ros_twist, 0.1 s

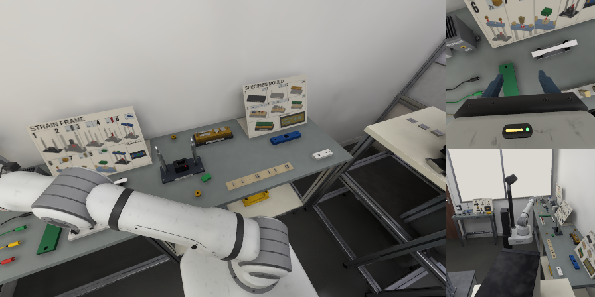R 492 632 141, 46 -10 -88, -19 -98 1, 76. Base. Camera -3 124 734, 63 -22 -75, -33 -94 0

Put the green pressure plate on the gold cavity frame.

twist: {linear: {x: -0.082, y: 0.117, z: -0.146}, angular: {x: 0.01, y: -0.01, z: 0.34}}
gripper: {position: 0.076}
cmd_vel: {linear: {x: 0.000, y: 0.000}, angular: {z: 0.00}}
